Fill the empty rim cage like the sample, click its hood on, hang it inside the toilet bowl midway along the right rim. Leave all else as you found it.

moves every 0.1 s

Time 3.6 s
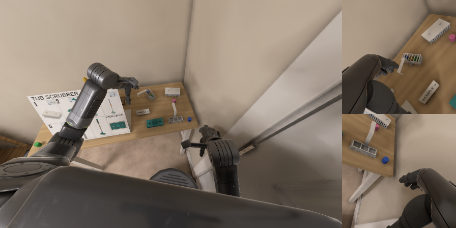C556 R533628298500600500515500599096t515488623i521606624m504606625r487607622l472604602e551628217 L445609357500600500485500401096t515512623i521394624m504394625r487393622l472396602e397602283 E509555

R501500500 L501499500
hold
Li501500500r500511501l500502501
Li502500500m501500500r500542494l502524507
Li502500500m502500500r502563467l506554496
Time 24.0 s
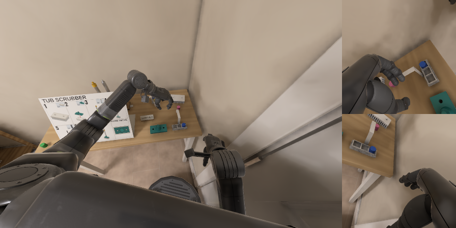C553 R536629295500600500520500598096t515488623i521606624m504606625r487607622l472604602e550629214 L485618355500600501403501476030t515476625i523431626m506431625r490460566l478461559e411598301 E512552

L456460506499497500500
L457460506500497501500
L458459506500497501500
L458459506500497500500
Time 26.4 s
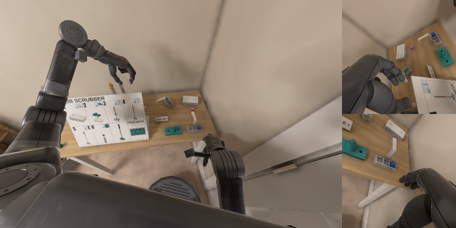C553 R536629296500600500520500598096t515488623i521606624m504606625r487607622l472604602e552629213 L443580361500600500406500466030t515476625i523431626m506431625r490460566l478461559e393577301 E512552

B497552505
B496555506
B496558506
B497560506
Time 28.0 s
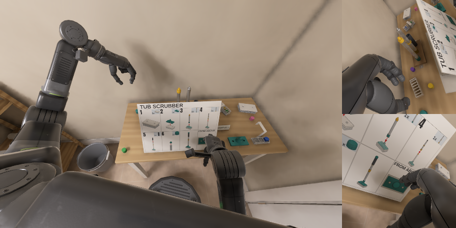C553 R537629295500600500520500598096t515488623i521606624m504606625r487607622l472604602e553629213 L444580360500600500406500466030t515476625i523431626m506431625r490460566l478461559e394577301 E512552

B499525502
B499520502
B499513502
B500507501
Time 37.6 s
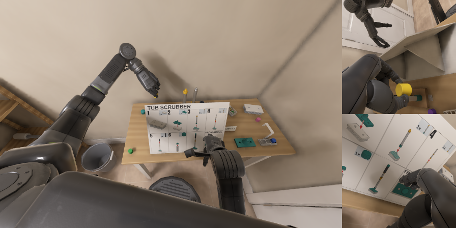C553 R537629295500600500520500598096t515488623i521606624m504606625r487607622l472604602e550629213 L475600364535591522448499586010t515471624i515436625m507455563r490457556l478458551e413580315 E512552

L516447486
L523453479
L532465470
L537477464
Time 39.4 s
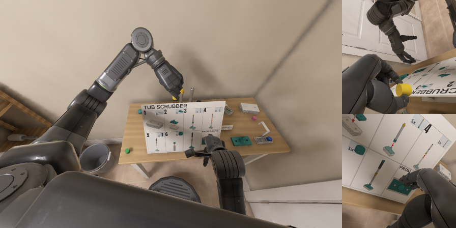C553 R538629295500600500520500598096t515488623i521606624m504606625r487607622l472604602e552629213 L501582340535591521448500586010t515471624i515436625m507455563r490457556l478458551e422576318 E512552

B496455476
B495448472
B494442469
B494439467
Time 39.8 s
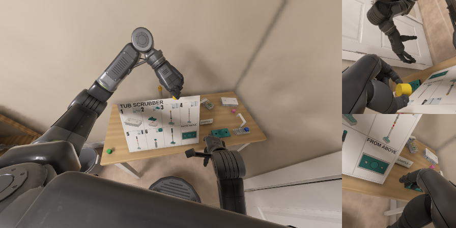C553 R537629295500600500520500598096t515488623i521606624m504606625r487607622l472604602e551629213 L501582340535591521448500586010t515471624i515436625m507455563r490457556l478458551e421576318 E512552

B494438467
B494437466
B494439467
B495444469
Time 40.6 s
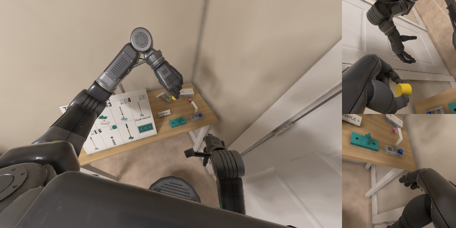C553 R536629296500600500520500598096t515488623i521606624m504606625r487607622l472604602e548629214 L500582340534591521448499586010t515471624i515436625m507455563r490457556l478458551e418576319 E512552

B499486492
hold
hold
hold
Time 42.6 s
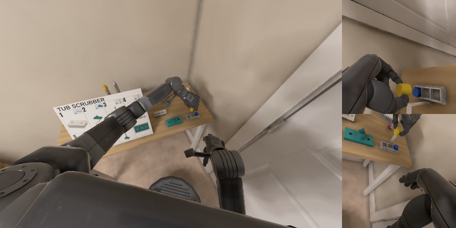C553 R536629295500600500520500598096t515488623i521606624m504606625r487607622l472604602e550629213 L531637367522591534416500554010t515471624i515436625m507455563r490457556l478458551e447593313 E512552

L516540513500491500500t500489497
L511533508501493500500
L505520504
hold
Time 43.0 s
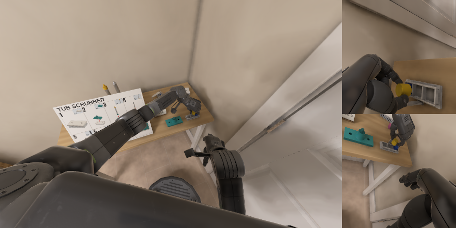C553 R536629295500600500520500598096t515488623i521606624m504606625r487607622l472604602e549629213 L536651371518592536411500546010t514471624i515436625m507455563r490457556l478458551e456595311 E512552

hold
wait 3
L499499500
hold
hold
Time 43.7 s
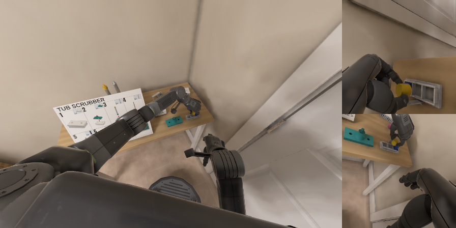C553 R536629295500600500520500598096t515488623i521606624m504606625r487607622l472604602e549629213 L535651372518591536411500546010t514471624i515436625m507455563r490457556l478458551e457595311 E512552

hold
L498506499
L498513499
L498516499
L499513499
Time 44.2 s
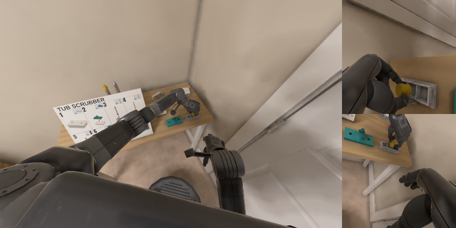C553 R536629295500600500520500598096t515488623i521606624m504606625r487607622l472604602e549629213 L535655371518591536411500546010t514471624i515436625m507455563r490457556l478458551e458596311 E512552

L500509499
L501505500
L500502500
hold
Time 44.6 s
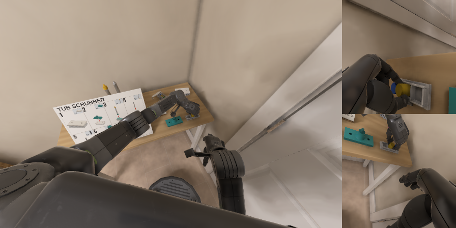C553 R536629295500600500520500598096t515488623i521606624m504606625r487607622l472604602e549629213 L535658371518591536411500546010t514471624i515436625m507455563r490457556l478458551e459596310 E512552

L499500500
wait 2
Lt501494499i501506499
Lt500501500i500501500
Li500499500
Lt500501500i500498500
Lt500501500i500497500
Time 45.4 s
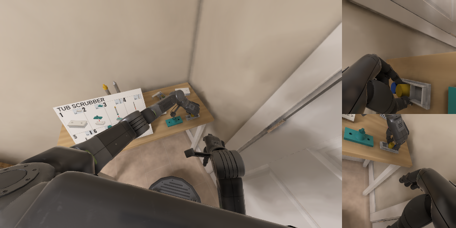C553 R536629295500600500520500598096t515488623i521606624m504606625r487607622l472604602e550629213 L535658372518591536411500546013t514473624i515435625m507455563r490457556l478458551e459596310 E512552

Lt500502500i500497500
Li500497500
Li500497500
L500490499
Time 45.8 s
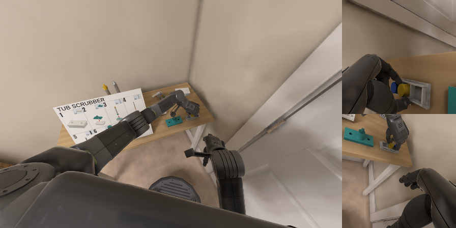C553 R536629295500600500520500598096t515488623i521606624m504606625r487607622l472604602e549629213 L535658372518591536411500546016t514475624i515433625m507455563r490457556l478458551e459596310 E512552

L500474499500499500500e485497506
L496459496499497500500m500501504r500500503l500501503
L489452490498494500500t501500500m500501507r500501504
L479455481497492499500i500501500m500501507r500502507l501502506
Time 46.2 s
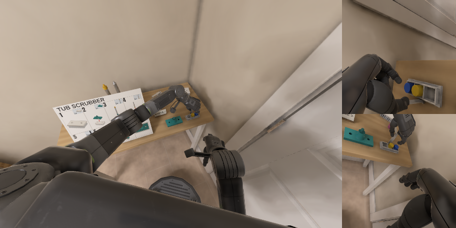C553 R536629295500600500520500598096t515488623i521606624m504606625r487607622l472604602e549629213 L533645370517592536409500542016t514475624i515431625m507456567r490458559l478459553e450595312 E512552

L470463472496492499500m500500506l500501503
L463475465496492499500m500501503r500499503l500500503
L460485462497492500500m500500502r500500502l500500502
L459492461497492500500m499499502
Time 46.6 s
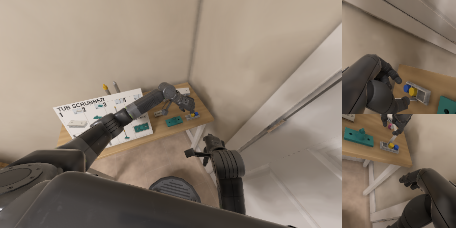C553 R536629295500600500520500598096t515488623i521606624m504606625r487607622l472604602e550629213 L519634357514593534405502531015t515475624i515432625m507457573r490458564l478460557e429599308 E512552

L458496461496492500500
L458498461496492499500r500501501l501500501
L459499461496492499500
L459499461496492500500r500500501
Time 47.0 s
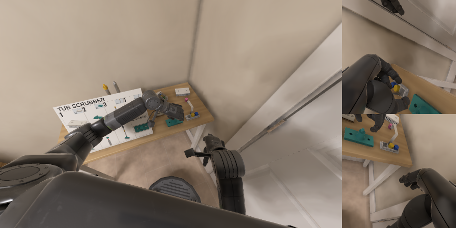C553 R536629295500600500520500598096t515488623i521606624m504606625r487607622l472604602e550629214 L503633341511594531402505520016t515475624i515432625m506456574r490460565l479460559e409601297 E512552

L458500461497492500500l500501501
L459500462497492500500
L458500461496492500500
L459499461496492500500
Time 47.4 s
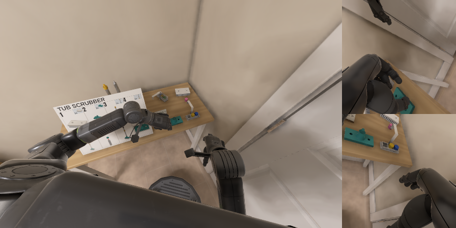C553 R537629296500600500520500598096t515488623i521606624m504606625r487607622l472604602e550629214 L486633325508596528401506509016t515475624i515432625m506456574r490460566l479461560e390597283 E512552

L458500462497492500500
L458500463497491500500
L456500465496491500500
L455500468496492500500
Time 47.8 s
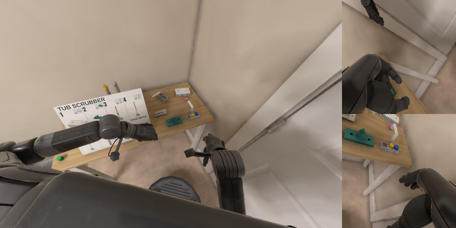C553 R537629296500600500520500598096t515488623i521606624m504606625r487607622l472604602e550629214 L470633312506597526400507498016t515475624i515432625m506456574r490460566l479461560e371579268 E512552

L453500473497492500500
L453500478497493500500
L456499482497494500500
L456499484497494500500
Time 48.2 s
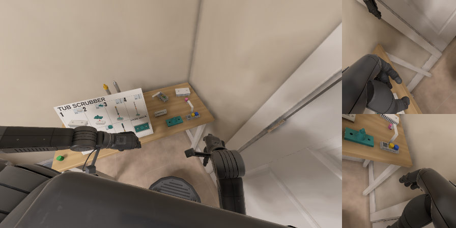C553 R537629296500600500520500598096t515488623i521606624m504606625r487607622l472604602e550629214 L449633300503598522401507486016t515475624i515432625m506456574r490460566l479461560e365541268 E512552

L452498487497493500500
L446499490496492500500
L443500494496491500500
L443500498496491500500
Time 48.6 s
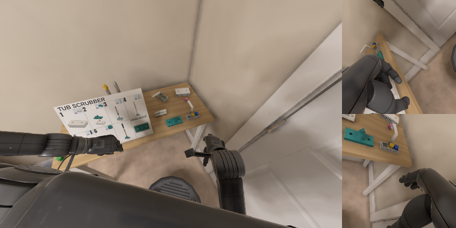C553 R537629296500600500520500598096t515488623i521606624m504606625r487607622l472604602e550629214 L428633296502598518403507475016t515475624i515432625m506456574r490460566l479461560e367523259 E512552

L443500501497492500500
L443500501496492500500
L444500502496492500500
L443499502497492500500
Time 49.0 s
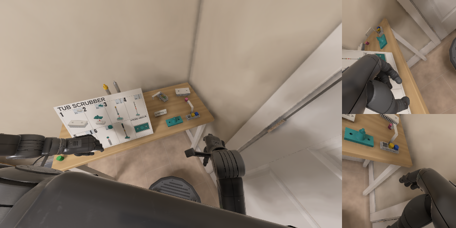C553 R537629296500600500520500598096t515488623i521606624m504606625r487607622l472604602e550629214 L408633295501599514406506465016t515475624i515432625m506456574r490460566l479461560e370515257 E512552

L444499502497492500500
L443499502497491501500
L443499502497491501500
L444500502497492500500
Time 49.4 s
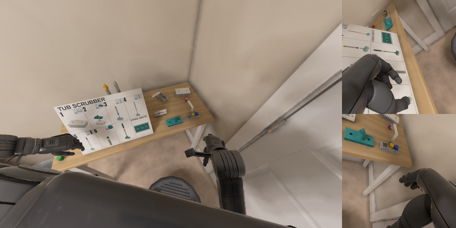C553 R537629296500600500520500598096t515488623i521606624m504606625r487607622l472604602e550629214 L382633295500600510412504453016t515475624i515432625m506456574r490460566l479461560e371514259 E512552

L444501502497492500500
L443502502496492500500
L445506502496492500500
L446511502497492500500
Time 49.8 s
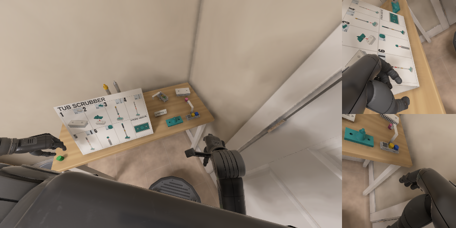C553 R537629296500600500520500598096t515488623i521606624m504606625r487607622l472604602e551629214 L359634296500600505418503443016t515475624i515432625m506456574r490460566l479461560e369520261 E512552

L452519502497492501500
L460526502497493501500
L474530502498494501500
L486530502499495501500
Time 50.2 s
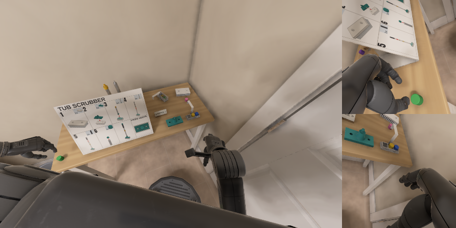C553 R537629296500600500520500598096t515488623i521606624m504606625r487607622l472604602e551629214 L342644296500600501424501435016t515475624i515432625m506456574r490460566l479461560e365537263 E512552

L496519501499496501500
hold
hold
hold
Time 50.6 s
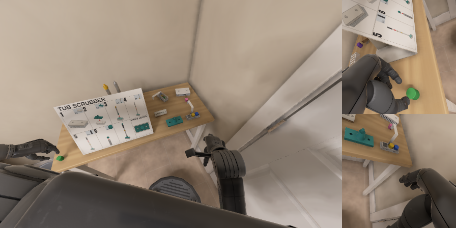C553 R537629296500600500520500598096t515488623i521606624m504606625r487607622l472604602e551629214 L341649296500600500426500433016t515475624i515432625m506456574r490460566l479461560e365541263 E512552

hold
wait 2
L502499501
hold
hold
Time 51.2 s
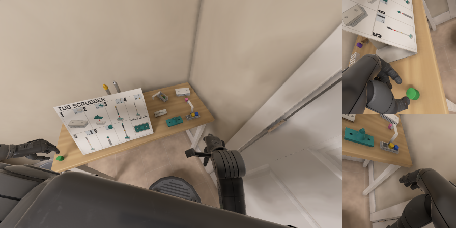C553 R537629296500600500520500598096t515488623i521606624m504606625r487607622l472604602e551629214 L341649296500600500426500433016t515475624i515432625m506456574r490460566l479461560e365541263 E512552

hold
L501510502t500504500i500496500
L501520502500501500500
L502524501
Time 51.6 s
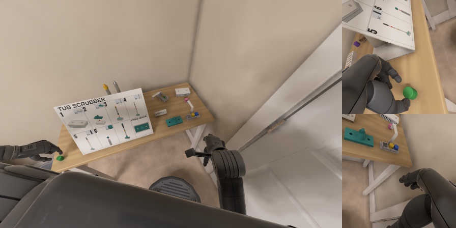C553 R537629296500600500520500598096t515488623i521606624m504606625r487607622l472604602e551629214 L341654296500600500425500433021t515478624i515428625m506456574r490460566l479461560e364546263 E512552

L501520501
L501515501
L501509501
L501504501
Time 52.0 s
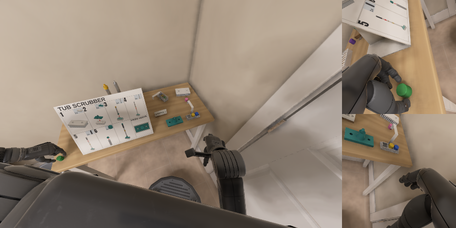C553 R537629296500600500520500598096t515488623i521606624m504606625r487607622l472604602e551629214 L341660296500600500425500433022t515479624i515428625m506456574r490460566l479461560e365552263 E512552

hold
hold
hold
Lt501496500i500502500
Lt501494500i500504500
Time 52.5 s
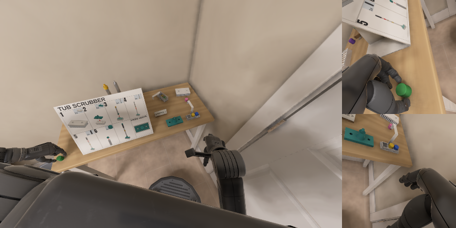C553 R537629296500600500520500598096t515488623i521606624m504606625r487607622l472604602e551629214 L341660297500600500425500433019t515477624i515429625m506456574r490460566l479461560e365553263 E512552

Lt500494500
Lt500495500i500504500
Lt500496500i500504500
Lt500496500i500504500
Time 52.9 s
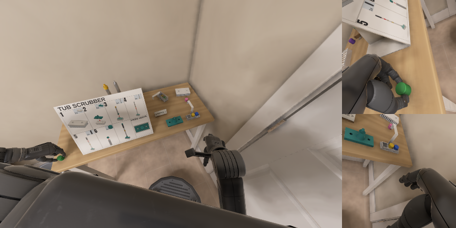C553 R537629296500600500520500598096t515488623i521606624m504606625r487607622l472604602e551629214 L341660297500600500425500433011t515471625i516433626m506456574r490460566l479461560e365553263 E512552

Lt500496500i500505500
Lt500497499i500503499
Lt500493498i500507498m500500498r500500498l500499498
Lt501489497i501511497m500500497r500500497l501500497
L502496500m500500497r500500497l501499497
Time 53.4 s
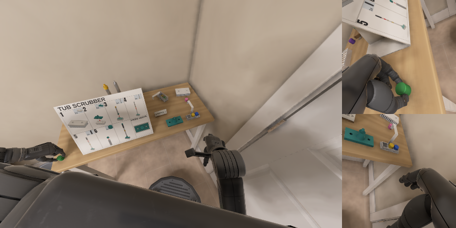C553 R537629296500600500520500598096t515488623i521606624m504606625r487607622l472604602e551629214 L341660296500600500425500433009t515470624i515435625m506456572r490460564l479461557e365553263 E512552

L502482500500499500500t501488497i502511497m500500497r500500497l501499497
L501465501500498500500m500500497r500500497
L502450501500496500500m500500497r500500497l500500498
L505445502500494500500
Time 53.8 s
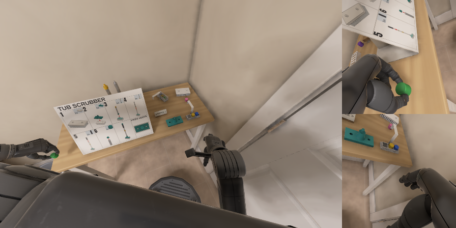C553 R537629296500600500520500598096t515488623i521606624m504606625r487607622l472604602e551629214 L341646297500600500428500431009t515469624i516435625m506456568r490460560l479460554e365541263 E512552

L510443504500493500500m500500497r500500497l500500498
L516445506500493500500
L526451510500494499500m500500497r500499498l500499498
L535458514500494499500
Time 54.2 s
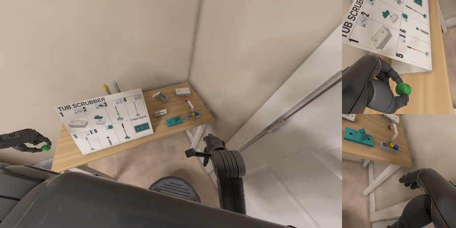C553 R537629296500600500520500598096t515488623i521606624m504606625r487607622l472604602e551629214 L348626299500600501435500424009t515469624i516435625m506456565r491459558l479459552e370518262 E512552

L544469517499493499500m500499497r499499499l500499499
L549478519500493500500
L552488520500493500500
L554493521500493500500i501511497r500499499
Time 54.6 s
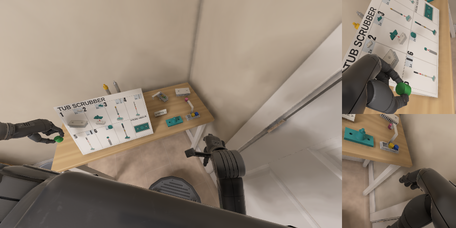C553 R537629296500600500520500598096t515488623i521606624m504606625r487607622l472604602e550629214 L367618307500600500443500418010t515469624i516435625m506455562r490459557l478458552e376504260 E512552

L555497521500493499500
L555499522500494499500
L554499522500494500500
L555499521500493500500
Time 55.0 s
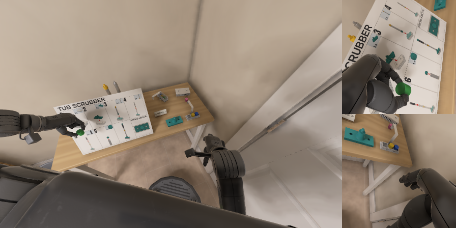C553 R537629296500600500520500598096t515488623i521606624m504606625r487607622l472604602e550629214 L389618315500600500450500413010t515469624i515435625m506455562r490458556l478458551e377502259 E512552

L554499521500493500500
L555499521501493500500
L555500521500493500500
L554499521500493500500
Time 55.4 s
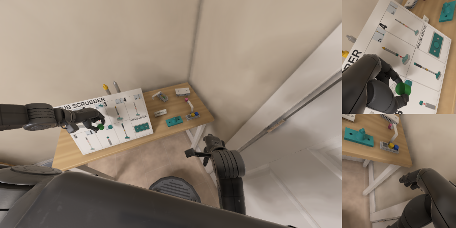C553 R537629296500600500520500598096t515488623i521606624m504606625r487607622l472604602e550629214 L408618323500600500458500409010t515469624i515435625m506455562r490458556l478458551e370513255 E512552

L553499521500493500500
L554499522501494500500
L554500522500494501500
L554500522500493501500
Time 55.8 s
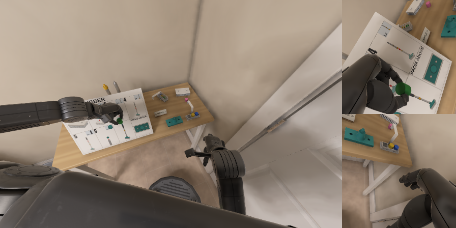C553 R537629296500600500520500598096t515488623i521606624m504606625r487607622l472604602e550629214 L432618332500600500467500406010t515469624i515435625m506455562r490458556l478458551e364538263 E512552

L554500521500492500500
L554500521500493500500
L555500521500493501500e540579546
L555500521500493501500
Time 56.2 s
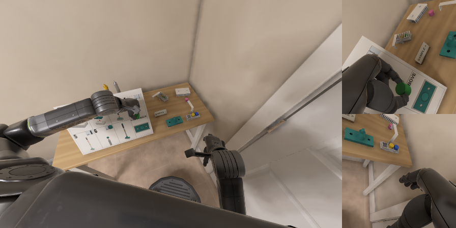C553 R537629296500600500520500598096t515488623i521606624m504606625r487607622l472604602e550629214 L453618340500600500477500403010t515469624i515435625m506455562r490458556l478458551e374574279 E512552

L556499521500493501500
L556500520500493500500
L555500520500494500500
L555500520501493500500
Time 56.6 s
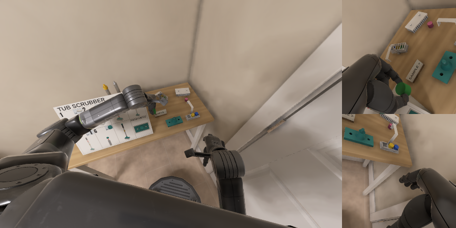C553 R537629295500600500520500598096t515488623i521606624m504606625r487607622l472604602e550629213 L475618349500600500486500401010t515469624i515435625m506455562r490458556l478458551e397591297 E512552

L554499520501493500500
L554499520500493500500
L555499520500494500500e558502525
L555500520500494500500
